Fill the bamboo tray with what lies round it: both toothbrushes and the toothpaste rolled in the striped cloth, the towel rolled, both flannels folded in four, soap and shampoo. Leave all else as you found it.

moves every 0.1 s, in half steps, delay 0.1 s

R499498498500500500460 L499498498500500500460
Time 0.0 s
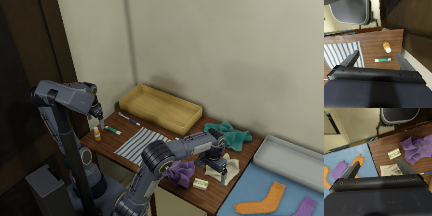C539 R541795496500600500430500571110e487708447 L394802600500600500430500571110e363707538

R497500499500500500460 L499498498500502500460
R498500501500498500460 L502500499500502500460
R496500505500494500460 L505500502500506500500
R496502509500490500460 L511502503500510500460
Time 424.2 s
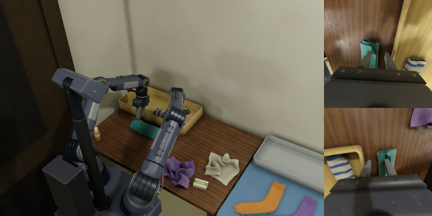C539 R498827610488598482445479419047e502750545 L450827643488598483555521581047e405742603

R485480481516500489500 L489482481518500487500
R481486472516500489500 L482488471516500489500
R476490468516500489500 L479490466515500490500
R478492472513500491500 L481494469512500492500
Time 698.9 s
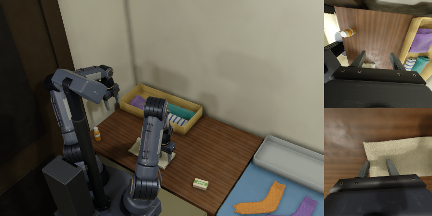C539 R487841565499600500416499554046e483717522 L414799634505600497557499582072e365716577

hold
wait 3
R499502498
R499504498
R501504497
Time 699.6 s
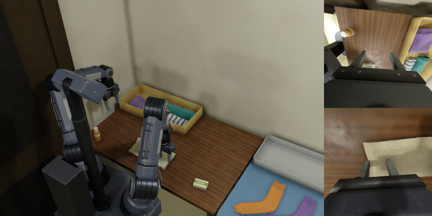C539 R487841565500600500416500554048e483717522 L414799634505600497557500582072e365716577

R501504497500500500496
hold
R501504497500500500496
R501504497
R501506497
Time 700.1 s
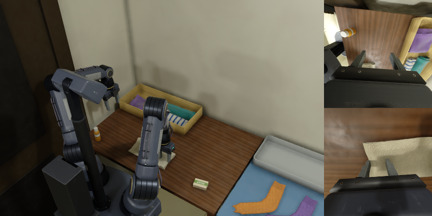C539 R487841565500600500416500554044e483717522 L414799634505600497557499582072e365716577

hold
R501504497500500500495
hold
R501506497
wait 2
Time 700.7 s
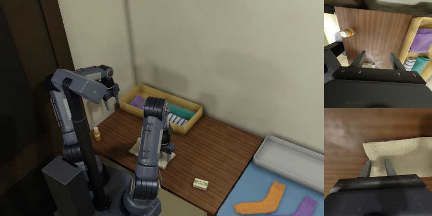C539 R487841565500600500416500554040e483717523 L414799634505600497557499582072e365716577

hold
R501506497500500500496
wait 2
R501504497
R501504497500500500495
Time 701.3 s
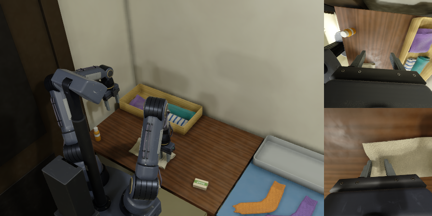C539 R487841565500600500416500554036e483717523 L414799634505600497557499582072e365716577

R501506497
hold
hold
R502504496500500500496
hold
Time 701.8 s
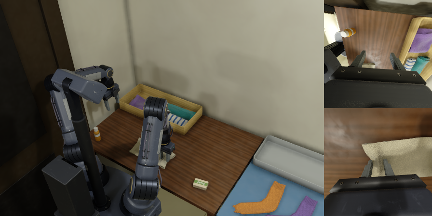C539 R487841566499600500416499554029e483717523 L414799634505600497557499582072e365716577

R501506497
hold
R501506497499500498495
hold
hold
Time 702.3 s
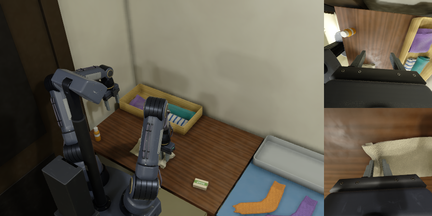C539 R487841566500600500416500554024e483717523 L414799634505600497557499582072e365716577

hold
R502504496500500500495
hold
R502506496
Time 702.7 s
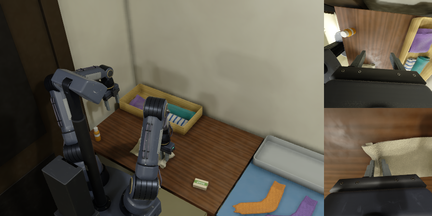C539 R487841566500600500416500554021e483717523 L414799634505600497557499582072e365716577

hold
R501506497500500500493
hold
R502506496500500500494
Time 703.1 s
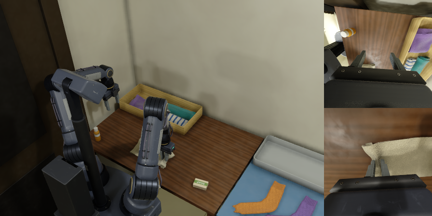C539 R487841566500600500416500554015e483717523 L413799634505600497557499582072e365716577

hold
R502506496500500500496
hold
hold
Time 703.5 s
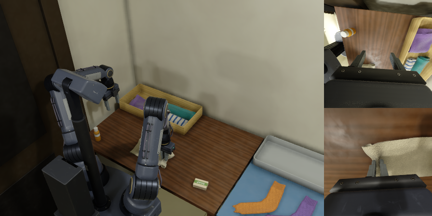C539 R487841566499600500416499554011e483717522 L414799634505600497557499582072e365716577

hold
R501506497500500500497
R501504497500500500497
R501504497499500498497
R501506497501500497497
R501506497502500499497
hold
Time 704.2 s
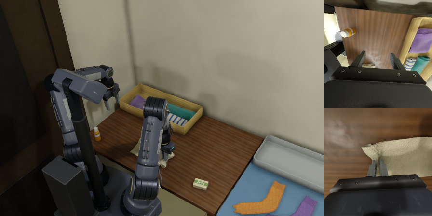C539 R487841566500600500416500554010e483717523 L414799634505600497557499582072e365716577

hold
R501500497
R497494499
R494484502500500500497
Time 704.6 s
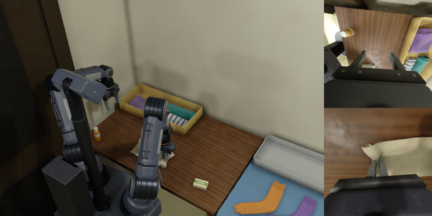C539 R487841566500600500416500554009e483717522 L414799634505600497557500582072e365716577

R491476504
R489472505 L501498497
R487472506
R487474506499500498500
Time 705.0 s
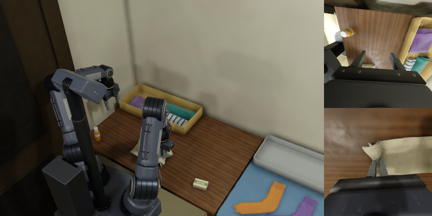C539 R485836567500600500416500554009e482715520 L414799634505600497557500582072e365716577

R486476507
R482476510498500497500
R481476511497500495500
R479480512497500495500
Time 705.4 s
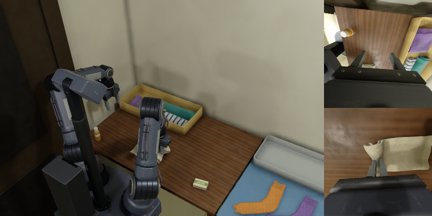C539 R481831569501600499416502554009e479714518 L414799634505600497557500582072e365716577

R479482512497500495500
R478484510497500495500
R479484512497500495500
R479486512495500493500
